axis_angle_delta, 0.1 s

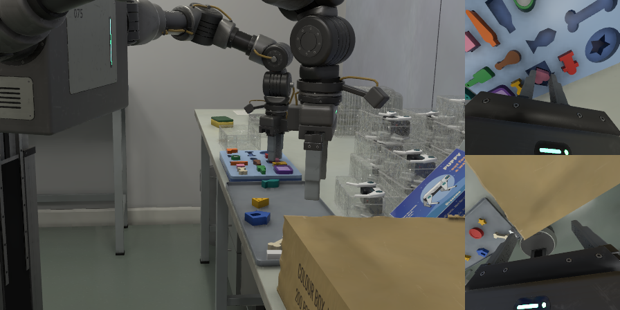R 582 -206 204, 0 0 -100, 0 -100 0, 110. L 391 653 42, 0 0 -100, 38 92 0, 27. Camera 656 -1138 452, -21 95 -22, 98 22 2

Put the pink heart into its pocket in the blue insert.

right rotation: 0.08 0.05 -1.00 0.1
left position: 0.0 0.0 -0.1; gripper: 0.0
